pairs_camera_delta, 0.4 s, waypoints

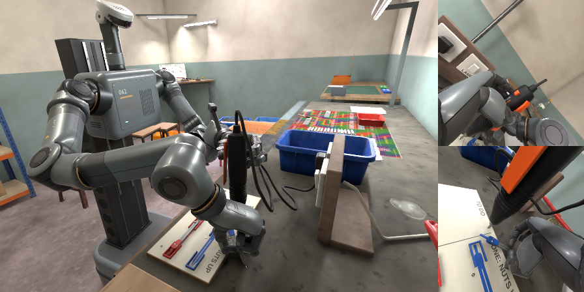R 45 210 448, 3 93 36, 99 -7 10, 0, tips 17 34 108, 24 53 109, 6 45 63, -13 39 58. L 34 19 457, -31 33 -89, -95 -6 31, 40, tips 17 -21 124, 26 -78 125, 6 -77 125, -13 -39 58. Base. Camera 370, -5 -93 -37

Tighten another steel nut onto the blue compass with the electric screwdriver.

R: position x=+0 y=-1 z=+0 grip=+1 thumb thumb_x=+1 thumb_y=+8 thumb_z=-4 index index_x=-1 index_y=-7 index_z=-5 middle middle_x=+0 middle_y=+0 middle_z=+0 ring ring_x=+0 ring_y=+1 ring_z=+0 | L: position x=+0 y=-1 z=+1 rotation rx=-0.1 ry=+0.1 rz=-0.1 grip=-15 thumb thumb_x=+3 thumb_y=-19 thumb_z=-4 index index_x=-1 index_y=+9 index_z=-1 middle middle_x=+0 middle_y=+9 middle_z=-2 ring ring_x=+0 ring_y=+0 ring_z=+0
